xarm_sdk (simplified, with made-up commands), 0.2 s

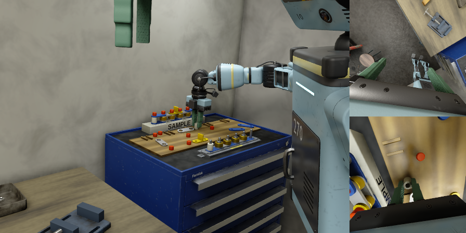R 370 -632 993, 0 0 -100, -75 67 0, 20. L 440 362 1399, 0 0 -100, 0 -100 0, 110. Base. Camera 331 850 1418, 9 -96 -26, -99 -11 6
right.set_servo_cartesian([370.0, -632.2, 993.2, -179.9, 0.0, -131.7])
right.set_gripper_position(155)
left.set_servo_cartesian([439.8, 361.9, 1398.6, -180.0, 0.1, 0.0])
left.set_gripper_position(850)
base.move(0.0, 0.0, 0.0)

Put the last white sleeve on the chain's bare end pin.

right.set_servo_cartesian([369.0, -632.1, 1012.2, -179.8, 0.1, -131.7])
right.set_gripper_position(4)
left.set_servo_cartesian([439.7, 361.8, 1398.7, -180.0, 0.1, 0.0])
